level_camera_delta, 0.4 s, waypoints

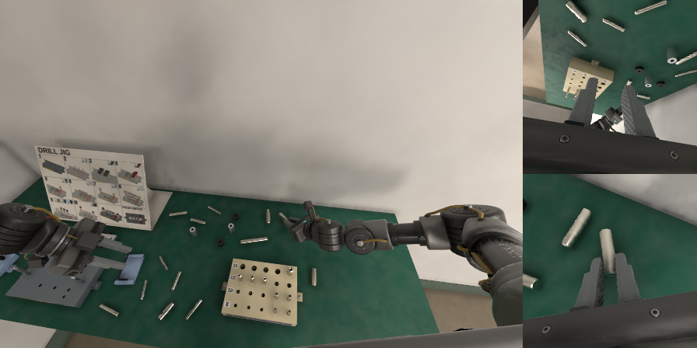R 108 695 396, -46 66 59, 80 1 60, 15. L -352 515 192, 57 82 4, -8 0 100, 30. Base. Camera 725, 0 73 68, 100 0 0

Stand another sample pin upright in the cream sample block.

R458444463457507502485 L499500500 B500500500
